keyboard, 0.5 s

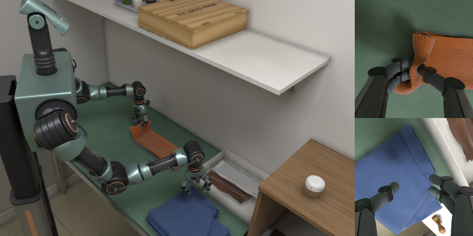R 127 1090 1007, 12 99 9, 97 -14 19, 50, tips 0 -34 145, 12 33 147, -12 33 146. L -161 1181 1580, 5 100 -4, 77 -7 -64, 5, tips 0 13 145, 12 -9 147, -12 -10 147. Base. Camera 1243, 2 58 81, 100 -4 0

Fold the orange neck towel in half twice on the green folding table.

R> x1 L> d23 r30 s23 j1 x5
